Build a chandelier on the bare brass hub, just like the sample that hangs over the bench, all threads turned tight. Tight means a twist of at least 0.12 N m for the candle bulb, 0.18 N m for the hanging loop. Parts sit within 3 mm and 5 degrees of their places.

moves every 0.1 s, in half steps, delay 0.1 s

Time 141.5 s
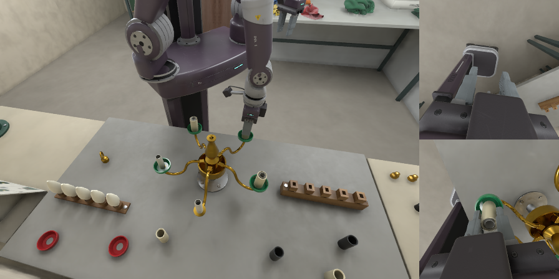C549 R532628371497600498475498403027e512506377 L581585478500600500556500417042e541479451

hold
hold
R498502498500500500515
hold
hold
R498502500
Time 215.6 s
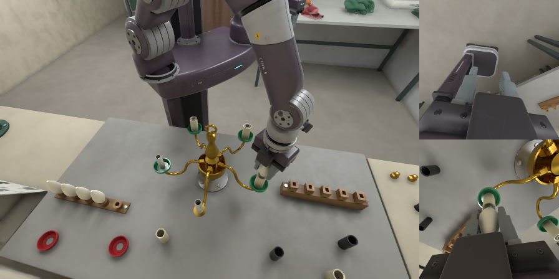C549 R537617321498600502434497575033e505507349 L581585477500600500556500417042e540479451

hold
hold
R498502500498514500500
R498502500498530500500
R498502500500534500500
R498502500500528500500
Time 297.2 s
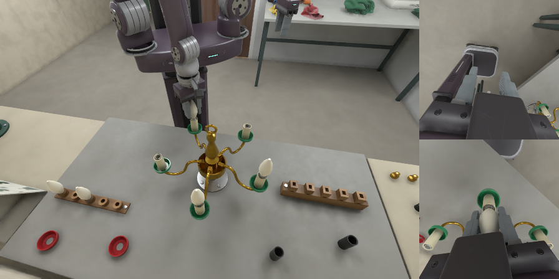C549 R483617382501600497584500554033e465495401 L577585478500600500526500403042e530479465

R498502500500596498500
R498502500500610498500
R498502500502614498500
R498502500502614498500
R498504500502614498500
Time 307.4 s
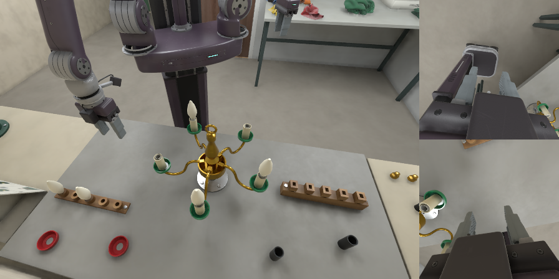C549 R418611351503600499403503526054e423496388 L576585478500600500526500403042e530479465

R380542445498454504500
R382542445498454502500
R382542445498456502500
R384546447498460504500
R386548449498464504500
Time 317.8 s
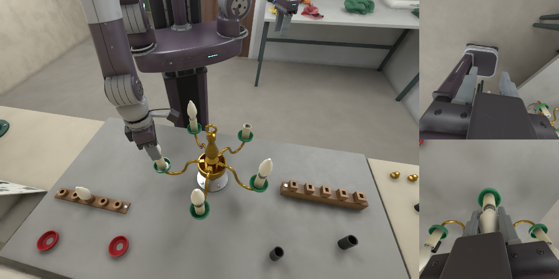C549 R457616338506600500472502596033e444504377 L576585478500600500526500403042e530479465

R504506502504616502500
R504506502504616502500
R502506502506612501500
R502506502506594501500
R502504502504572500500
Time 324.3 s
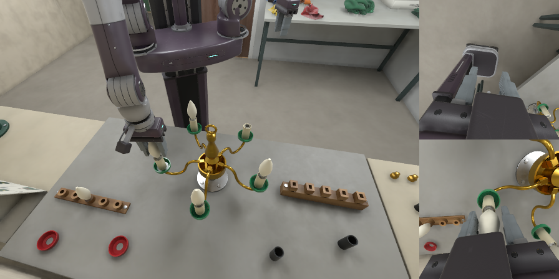C549 R457617338505600501600495492034e445506378 L577585477500600500526500403042e530479465

hold
hold
R500502502500516500494
R500502502502540500500
R500502500502570500500
R500502500504594502500
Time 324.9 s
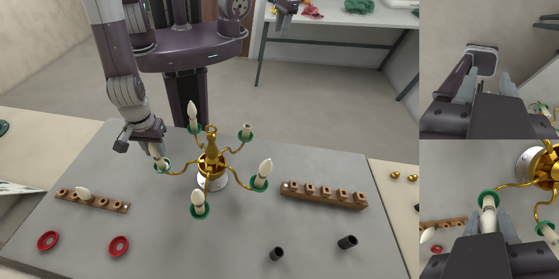C549 R457617338505600501598495480033e445506378 L576585477500600500526500403042e530479465

R500502500504610502500
R498502502504614502500
R498502502506614501500
R498502502506614501500
R498502502506616501500
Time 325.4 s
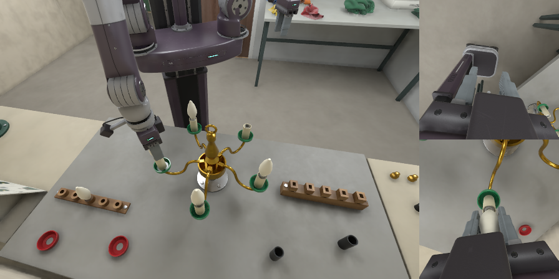C549 R457617338505600501541499409033e445506378 L577585477500600500526500403042e530479465

R498502502506616501500
R498502502506614501500
R498502502506614501500
R498502502506614501500
R500502502506614499500
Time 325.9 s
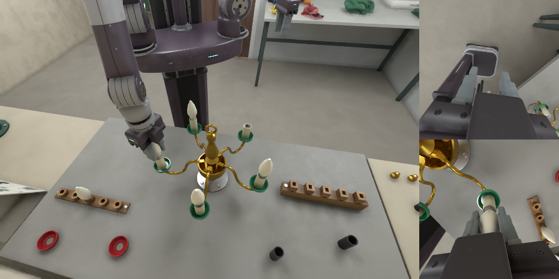C549 R457617338504600500442503418033e445505378 L577585477500600500526500403042e530479465

R500502504506616499500
R500502504506616499500
R502502502506614499500
R502502502506614499500
R502502502504614500500
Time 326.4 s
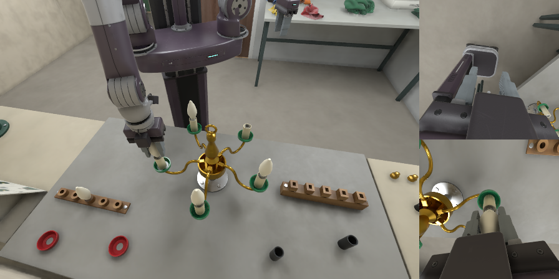C549 R457617338504600501400504508033e445505377 L576585477500600500526500403042e530479465

R502502502504616500500
R504502502504616500500
R504504502504614500500
R504504502504614500500
R504504502506616499500
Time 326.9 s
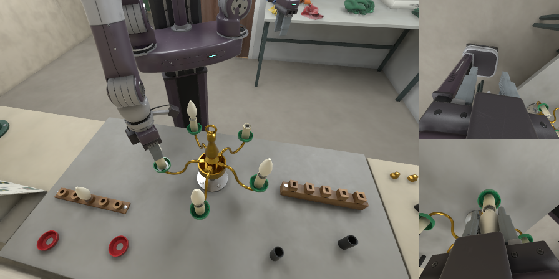C549 R457617338504600501456501590033e445505377 L576585477500600500526500403042e530479465

R504504502506614499500
R504504500504614502500
R504504500504614502500
R504504502506616501500
R504504502504602500500
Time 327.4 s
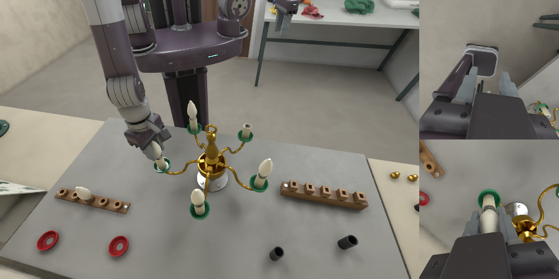C549 R457617338504600501546497589033e445505377 L576585478500600500526500403042e530479465

R502504502504582500500
R502504502502552500500
R502502502502524500500
hold
hold
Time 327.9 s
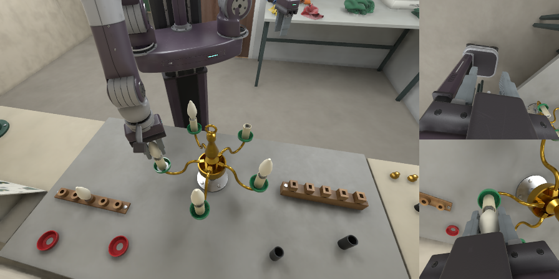C549 R457617338504600501593496536033e445505377 L576585477500600500526500403042e530479465

R502502502500498498513
hold
hold
hold
R500502500500494500500
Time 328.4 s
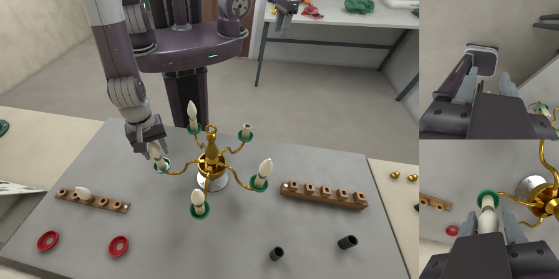C549 R457617338505600501593495536046e445505377 L577585477500600500526500403042e530479465

R500502500500474500500
R500502500498450498500
R500502502496424498500
R498502502496404498500
R498502502496396498500
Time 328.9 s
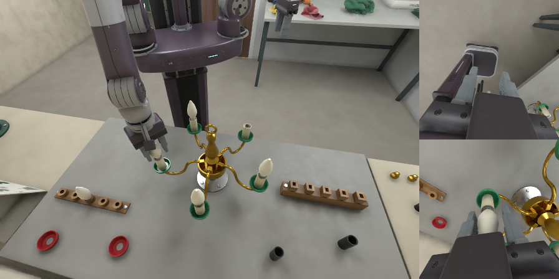C549 R457617338505600501576496565046e445505377 L577585477500600500526500403042e530479465

R498502500496394496500
R500502500496394496500
R500502502496394498500
R500500502494394499500
R498500500496398498500
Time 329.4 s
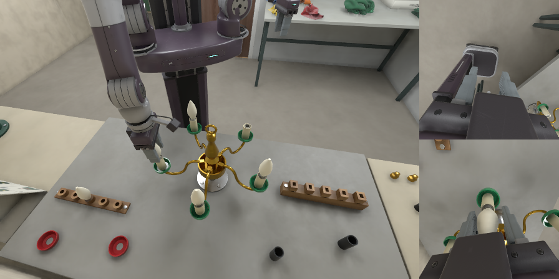C549 R457618338505600501501499600046e445505377 L577585477500600500526500403042e530479465

R498502500496414498500
R498502502498438498500
R500502502500466498500
R500502502500488500483
hold
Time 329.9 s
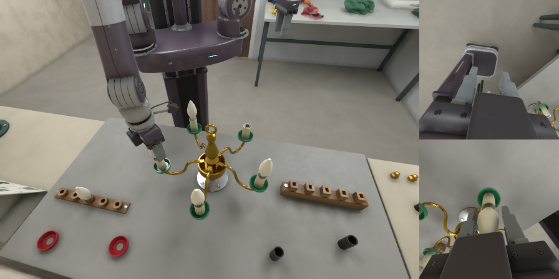C549 R457617338505600501432503573046e445505377 L577585477500600500526500403042e530479465

R498502502
hold
R498502500500506500494
R498502500500524500500
R498502500502544500500
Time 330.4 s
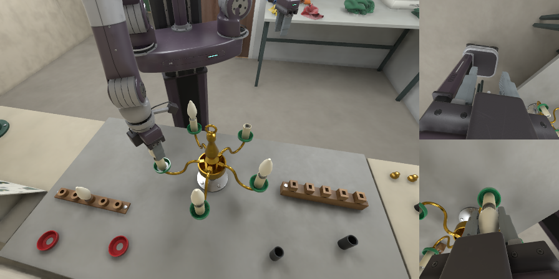C549 R457617338505600501434503575033e445505377 L577585477500600500526500403042e530479465

R498502502502554502500
R498502502502554502500
R498502502502548500500
R498502502502540500500
R498500502502536500500
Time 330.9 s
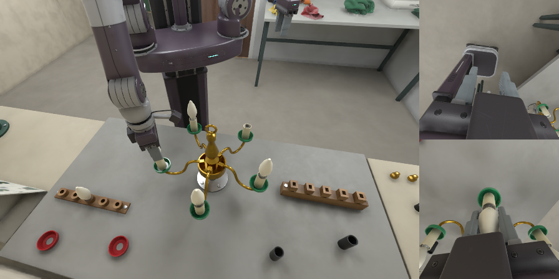C549 R457618338505600501473501596033e445505377 L577585477500600500526500403042e530479465

R498500502502536500500
R498500500502536500500
R498502500502534500500
R498502500502526500500
R498502502500494500500
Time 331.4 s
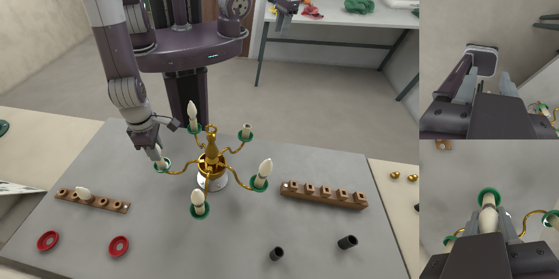C549 R457618338505600501503499600033e445505377 L577585477500600500526500403042e530479465

hold
hold
hold
hold
R498502504502512500500
R498502502502524500500
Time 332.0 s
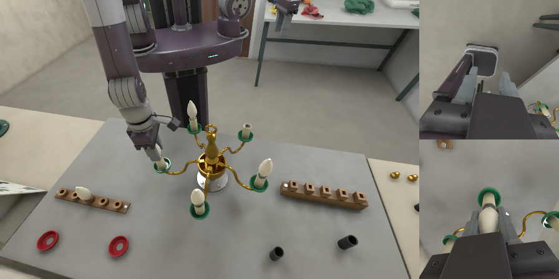C549 R457618338505600500499500600033e445505377 L577585477500600500526500403042e530479465

R498502500502528500500
R498500500502524500500
R498500500500516500500
R498502500500508500500
hold
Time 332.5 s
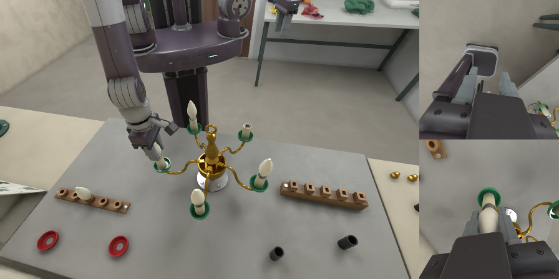C549 R457618338505600501517498599033e445505377 L577585477500600500526500403042e530479465

hold
R500502500500502500513
hold
hold
hold
R498492502
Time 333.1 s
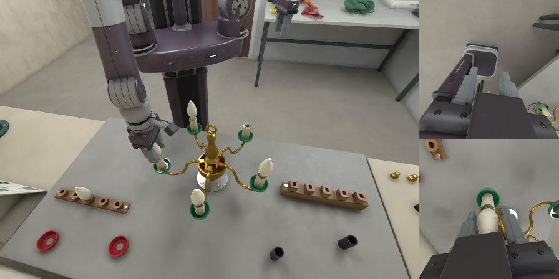C549 R457618338505600501518498598046e445505377 L577585477500600500526500403042e530479465

R498478502
R496460500
R496442500
R492430501500496500500
R484426498500488500500
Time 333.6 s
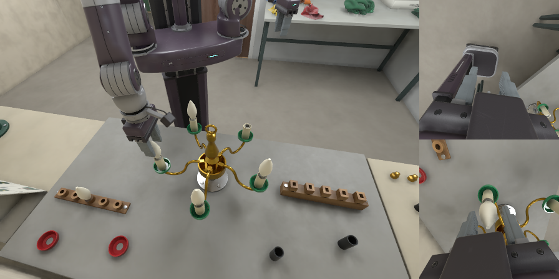C549 R457608338505600500518499598046e444500381 L577585477500600500526500403042e530479465

R457448490500468500500
R417490478498438502500
R391526471498414502504
R384544469498402500500
R391552471496396500503
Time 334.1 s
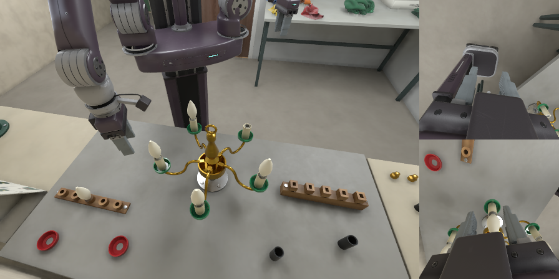C549 R439602333504600501470500595050e436496382 L577585478500600500526500403042e530479465

R397554474496394502500
R401554476496394502500
R403554473496394502500
R401558474496392502500
R397564474496392502500
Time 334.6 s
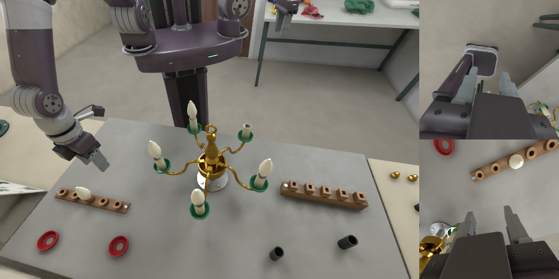C549 R413615325503600501405502531053e422508373 L576585477500600500526500403042e530479465

R399568474496400502500
R407568475498414502500
R428562483498434502500
R457548490498458502500
R481530496498478502500
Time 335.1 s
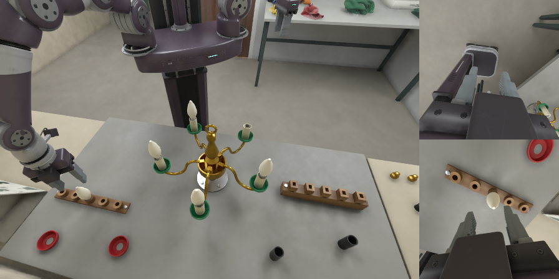C549 R391631319501600501410502457053e408526366 L576585477500600500526500403042e530479465

R494514499
hold
hold
hold
hold
hold
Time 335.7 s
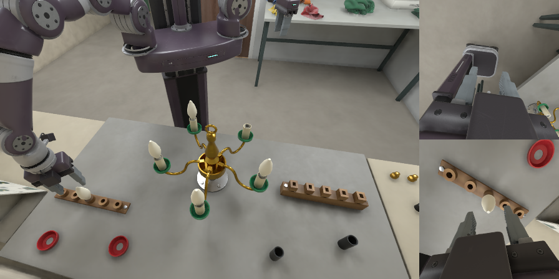C549 R389634319500600501412501452053e406530365 L576585477500600500526500403042e530479465

R502500502
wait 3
R500514504
R500528504
R500546504
R500558504
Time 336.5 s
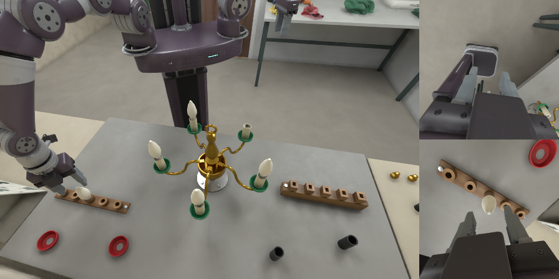C549 R390636319500600501412501452053e406531365 L576585477500600500526500403042e530479465

R500566502
R500564502
R502552502
R502536502
R500518502
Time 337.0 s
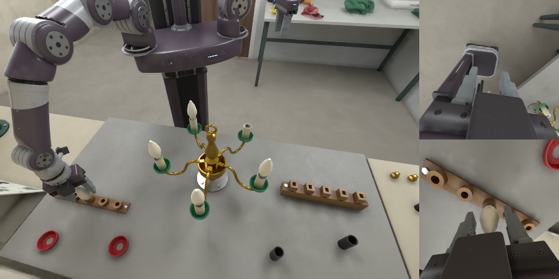C549 R390651319500600501412501452053e405544362 L576585477500600500526500403042e530479465

R500508502
hold
hold
R500500502498500500460
R500500502498500500460
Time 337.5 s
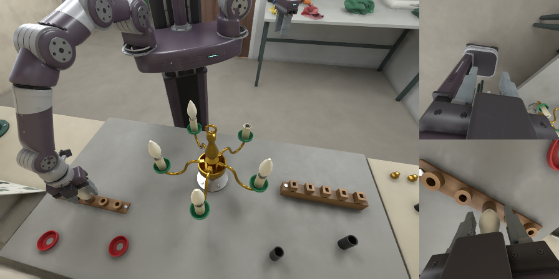C549 R390654319500600501412500452053e405546362 L576585477500600500526500403042e530479465

R500500502500500500460
R500500502500500500490
R500498500500500500490
R500488500500500500490
R502472502
R507444505500496500500
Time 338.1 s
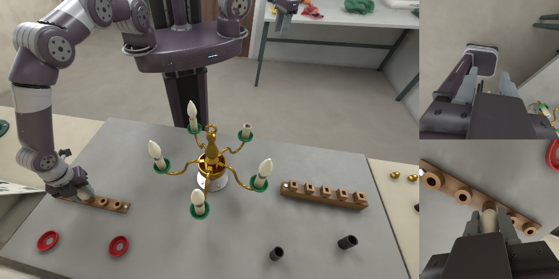C549 R390653319500600500412500452033e405545362 L576585477500600500526500403042e530479465

R513420509500488500500
R532402521500478500500
R553396533502466500500
R575404545502454500500
R587418552502446500500
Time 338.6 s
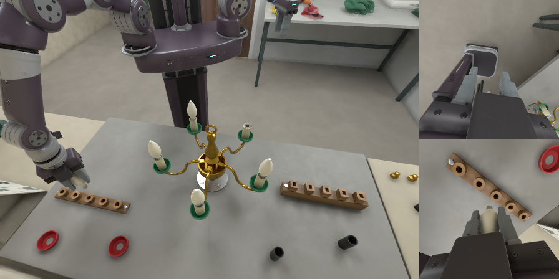C549 R396632323499600499420499440033e410524367 L576585477500600500526500403042e530479465

R596430557502438500500
R602438558504430498500
R606448558504422498500
R610454557502418500500
R612460557502414500500
